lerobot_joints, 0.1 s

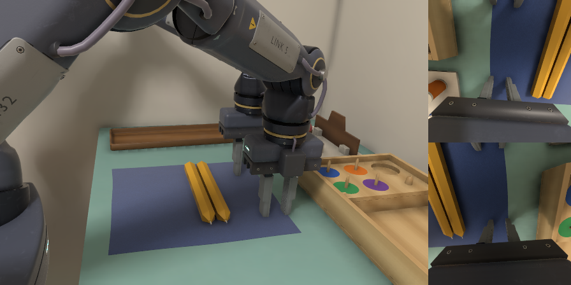R joints -17 50 8 73 -27 68 -53, 545 -35 13, 0 0 -100, 100 -3 0, 26. L joints -2 47 21 78 -37 69 -57, 546 109 13, 0 0 -100, -100 3 0, 26. Torso joints 375. Base. Camera 306 -489 323, 26 89 -37, 97 -26 4
{"right_j1.pos": -17.3, "right_j2.pos": 50.3, "right_j3.pos": 7.8, "right_j4.pos": 72.8, "right_j5.pos": -26.5, "right_j6.pos": 67.6, "right_j7.pos": -53.0, "right_grip.pos": 24, "left_j1.pos": -2.1, "left_j2.pos": 46.5, "left_j3.pos": 20.8, "left_j4.pos": 77.6, "left_j5.pos": -36.7, "left_j6.pos": 69.4, "left_j7.pos": -57.4, "left_grip.pos": 24, "t1.pos": 374.8, "forward.pos": 0.0, "left.pos": 0.0, "turn_left.pos": 0.0}

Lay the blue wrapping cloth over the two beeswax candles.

{"right_j1.pos": -17.3, "right_j2.pos": 50.0, "right_j3.pos": 7.8, "right_j4.pos": 73.9, "right_j5.pos": -26.6, "right_j6.pos": 66.9, "right_j7.pos": -52.7, "right_grip.pos": 17, "left_j1.pos": -1.9, "left_j2.pos": 46.3, "left_j3.pos": 20.7, "left_j4.pos": 78.6, "left_j5.pos": -36.8, "left_j6.pos": 68.7, "left_j7.pos": -57.1, "left_grip.pos": 18, "t1.pos": 373.7, "forward.pos": 0.0, "left.pos": 0.1, "turn_left.pos": 0.0}
